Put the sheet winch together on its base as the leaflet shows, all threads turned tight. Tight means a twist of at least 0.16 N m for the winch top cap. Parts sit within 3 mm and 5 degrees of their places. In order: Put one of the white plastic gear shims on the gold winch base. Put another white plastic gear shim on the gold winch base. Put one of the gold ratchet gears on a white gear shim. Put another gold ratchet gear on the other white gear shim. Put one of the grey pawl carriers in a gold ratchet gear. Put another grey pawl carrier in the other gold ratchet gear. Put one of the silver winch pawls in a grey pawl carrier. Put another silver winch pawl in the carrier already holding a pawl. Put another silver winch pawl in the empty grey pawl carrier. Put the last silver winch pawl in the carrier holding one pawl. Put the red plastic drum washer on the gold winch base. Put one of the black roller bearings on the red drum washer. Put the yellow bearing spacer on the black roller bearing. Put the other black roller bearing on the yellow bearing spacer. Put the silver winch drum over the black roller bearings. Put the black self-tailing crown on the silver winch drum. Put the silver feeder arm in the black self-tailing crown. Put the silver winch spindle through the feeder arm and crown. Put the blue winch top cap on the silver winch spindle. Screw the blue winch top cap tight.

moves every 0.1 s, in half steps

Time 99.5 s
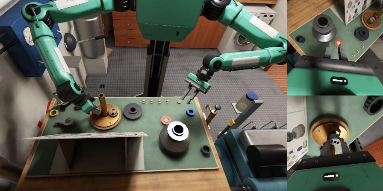C550 R448677371533591524441500581035e387584430 L559650369453577456431500573022e676600412

R500516503
R500524503 L500500500
R499530502
R499530502
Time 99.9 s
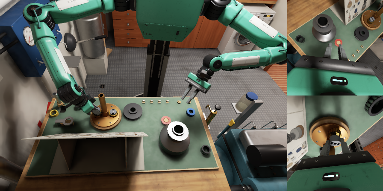C550 R448679371533591524441500581035e388585429 L559650369453576456431500573022e675600412

R499524502
hold
hold
R500502503
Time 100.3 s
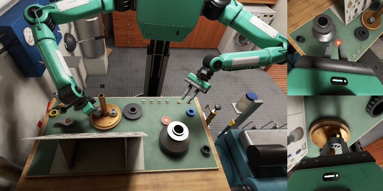C550 R448680371533591525441500581035e388586428 L559650369453576456431500573022e675600412

R500492503499498502500
R500490503500496500500
R499490504501498496500
R499494504501498496500
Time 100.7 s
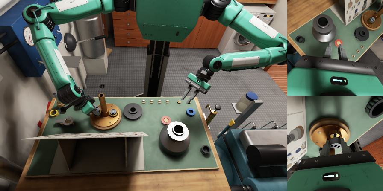C550 R447679371534591525439500580035e387586429 L559650369453577456431500573022e675600412

R500496503501496498500
R502496501503496497500
R502496501503496497500
R500496503
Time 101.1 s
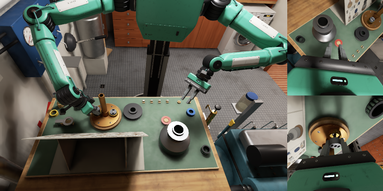C550 R447679371535590528437500578035e388586428 L559650369453577456431500573022e676600412

R500496503501498498500
R500494503503496497500
R500496503503496497500
hold
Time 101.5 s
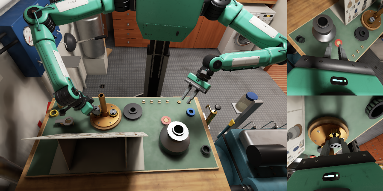C550 R447679371536588530435500576035e388587428 L559650369453577456431500573022e676600412

hold
hold
R502500501
R500504500
R500508500
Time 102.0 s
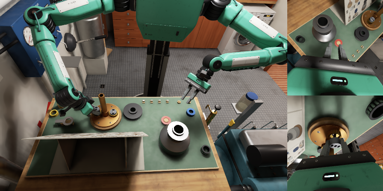C550 R447680371536588530435500576035e388587428 L559650369453577456431500573022e676600412

R502508501
R500508503
R500508503
R502504501
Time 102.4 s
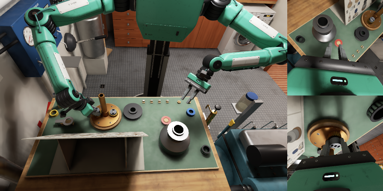C550 R447682371536588530435500576035e389588427 L559650369453577456431500573022e676600412

hold
hold
R502504501
R502506501500500500510
R502508501500500500504
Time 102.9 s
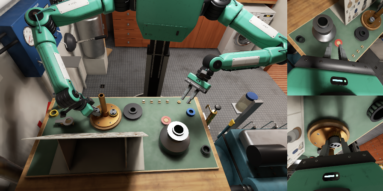C550 R447682371536588530435500576044e389588427 L559650369453577456431500573022e675600412

hold
hold
hold
hold
R500502503499500502503
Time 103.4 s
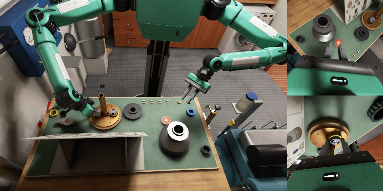C550 R447682370536588530435500576040e389588427 L559650369453577456431500573022e675600412

R500496503
R502490504
R502486504
R500488503
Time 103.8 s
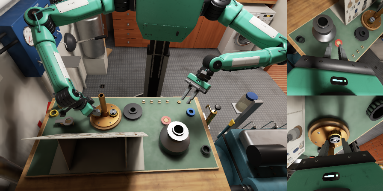C550 R447680371535589530435500576043e389588428 L559650369453577456431500573022e676600412

R500494503
hold
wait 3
R500500503
hold
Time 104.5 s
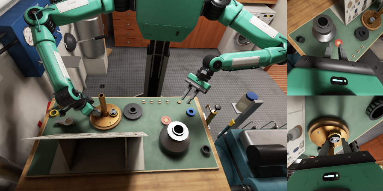C550 R447680371535589530435500576043e388587428 L559650369453577456431500573022e676600412

hold
hold
R491482495e501490496
R482466487e500484497
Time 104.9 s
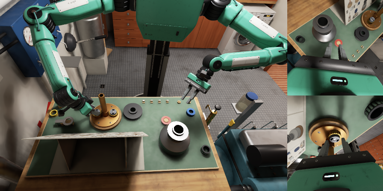C550 R445677370535589530435500576043e388586428 L559650369453577456431500573022e676600412

R479460484e498482499
R481464486
R489478491
hold
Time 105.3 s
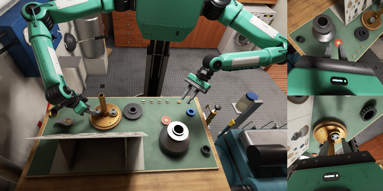C550 R442672367535589530435500576043e388583428 L559650369453577456431500573022e675600412

hold
hold
Re503512497
Re500528506
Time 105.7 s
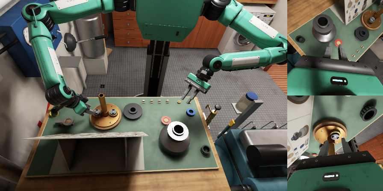C550 R442672367535589530435500576043e388584428 L559650369453577456431500573022e676600412

Re499544513
Re501548514
Re502550515
Re505548512
